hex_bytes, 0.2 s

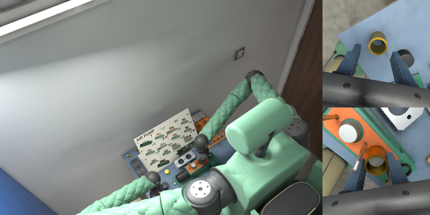R 101 1538 832, 0 100 0, -4 0 100, 38. L -186 1558 624, 0 100 0, 14 0 99, 54. Base. Camera 1636, -8 76 64, 99 10 0

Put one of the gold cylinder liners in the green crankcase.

800800800800800800B217FE8138B8800800800825800800800
